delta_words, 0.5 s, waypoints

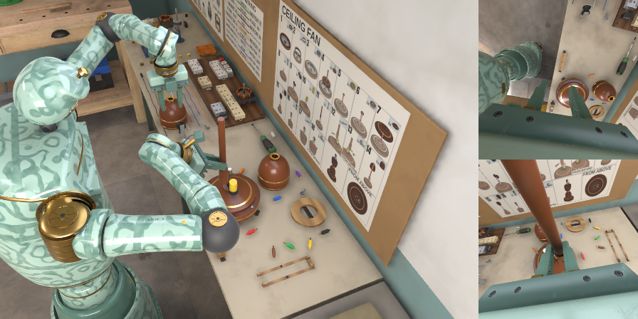R -59 829 840, 73 57 37, 44 1 -90, 18. L -213 761 1031, -2 100 2, 94 1 35, 42. Base. Camera 1103, 0 70 72, 100 1 0

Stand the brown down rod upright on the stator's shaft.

R right 16 down 3 away 69 tipaway 0 close 18 L right 0 B500500500
